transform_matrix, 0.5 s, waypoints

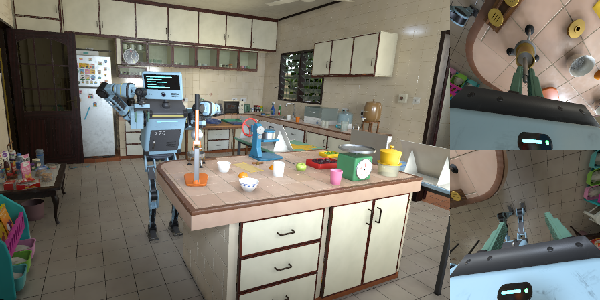R 339 -236 322, 0 1 -100, 0 -100 -1, 79. L 561 129 220, 0 0 -100, 86 51 0, 11. Base. Camera 2629 -630 603, -88 42 -21, 42 91 3
right matrix: 1.000 0.000 0.000 0.339 0.000 -1.000 0.011 -0.236 0.000 -0.011 -1.000 0.322; gripper: 0.079
left matrix: -0.510 0.860 0.001 0.561 0.860 0.510 0.001 0.129 0.000 0.001 -1.000 0.220; gripper: 0.011
base: 0.000 0.000 0.000

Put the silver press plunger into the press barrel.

right matrix: 1.000 0.000 0.001 0.339 0.000 -1.000 0.000 -0.236 0.001 0.000 -1.000 0.322
left matrix: -0.503 0.864 0.000 0.561 0.864 0.503 0.009 0.130 0.007 0.004 -1.000 0.174; gripper: 0.007
base: -0.001 0.000 0.000
